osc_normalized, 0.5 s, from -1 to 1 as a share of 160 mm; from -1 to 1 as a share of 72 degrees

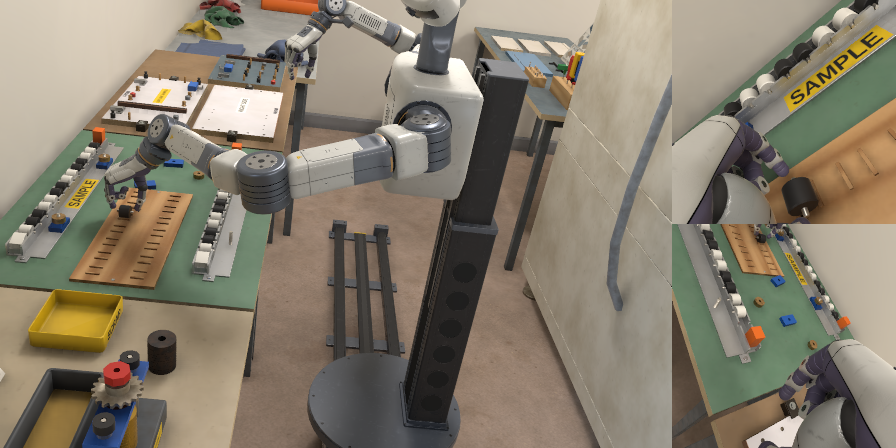R 355 -440 225, 0 0 -100, 77 64 0, 25, tips 15 19 124, 15 75 125, 6 43 74, -10 40 66, -21 39 59. L 714 110 35, 0 0 -100, -100 -1 0, 25, tips 15 -19 124, 15 -74 126, 6 -44 74, -10 -40 66, -21 -39 60. Base. Camera 301 1512 813, -5 -88 -48, -99 -1 12

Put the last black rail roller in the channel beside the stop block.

[0.000, 0.000, 0.000, 0.000, 0.000, 0.000, 0.49, 0.000, 0.000, 0.000, 0.000, 0.000, 0.000, 0.000, 0.000, 0.000, 0.000, 0.000, 0.000, 0.000, 0.000, 0.000, -0.001, 0.000, -0.010, 0.000, 0.000, 0.000, 0.70, 0.001, -0.025, 0.000, 0.002, 0.050, 0.001, 0.000, 0.000, 0.000, 0.000, 0.000, 0.000, 0.000, 0.000, 0.000, 0.000, 0.000, 0.000]
